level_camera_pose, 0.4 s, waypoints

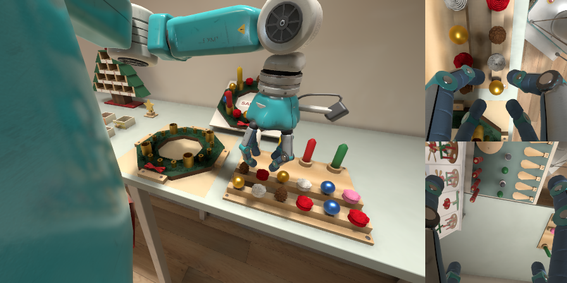R 512 -93 -59, 0 100 0, -55 0 83, 126, tips 0 -73 123, 72 0 123, 0 72 123, -72 0 123. L 99 203 279, -1 100 1, 41 1 -91, 36, tips 0 24 123, 25 0 123, 0 -25 123, -25 0 123. Base. Head 57 31. Camera 314, 0 51 86, 100 0 0
R628477235500600500445500583126t500500500i500500500m500500500r500500500 L525551320499600501541501409036t500500500i500500500m500500500r500500500 B500500500 E500500

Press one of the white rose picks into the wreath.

L525552320499600500541501409036m500499500
